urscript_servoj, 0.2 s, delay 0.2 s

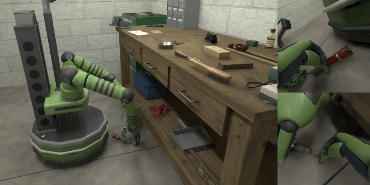R joints 27 96 4 81 -35 -17 -40, 527 -174 15, -7 -4 -100, 71 70 -8, 3, tips 15 32 146, 23 49 144, 6 51 144. L joints 10 118 26 49 -21 45 -113, 438 -95 30, -17 -7 -98, 53 84 -15, 23, tips 15 -23 147, 23 -61 144, 6 -61 144. Torso joints 99. Camera 90 -1688 1230, 27 87 -41, 95 -30 -1
servoj([0.4727, 1.6744, 0.0737, 1.4078, -0.6157, -0.2999, -0.7042]) # right
rq_move(248) # right
set_thumb([0.015, 0.032, 0.146]) # right
set_index([0.023, 0.049, 0.144]) # right
set_middle([0.006, 0.051, 0.144]) # right
servoj([0.1687, 2.0544, 0.4573, 0.8591, -0.3599, 0.7894, -1.9639]) # left
rq_move(205) # left
set_thumb([0.015, -0.023, 0.147]) # left
set_index([0.023, -0.061, 0.144]) # left
set_middle([0.006, -0.061, 0.144]) # left
set_torso([0.099])

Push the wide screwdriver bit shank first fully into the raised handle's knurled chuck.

servoj([0.4728, 1.6757, 0.0718, 1.4075, -0.6146, -0.2998, -0.7044]) # right
rq_move(255) # right
set_thumb([0.015, 0.036, 0.146]) # right
set_index([0.023, 0.048, 0.143]) # right
set_middle([0.006, 0.049, 0.143]) # right
servoj([0.1745, 2.0283, 0.4503, 0.9078, -0.3614, 0.7697, -1.9503]) # left
rq_move(237) # left
set_thumb([0.017, -0.047, 0.146]) # left
set_index([0.021, -0.045, 0.137]) # left
set_middle([0.006, -0.051, 0.139]) # left
